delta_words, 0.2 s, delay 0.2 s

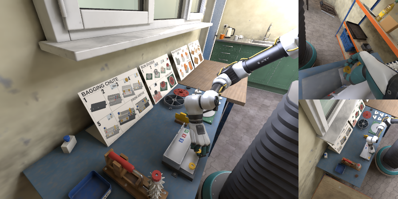R 247 534 395, 1 100 1, 19 0 -98, 19, tips 15 33 124, 24 66 125, 6 67 125, -10 40 61, -21 40 55. Base. Camera 586, 2 55 83, 100 -4 0

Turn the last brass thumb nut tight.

R up 1 near 1 cw 42 tipleft 1 close 15t504525490i497485495m499485495r500501496l500500497 B500500500
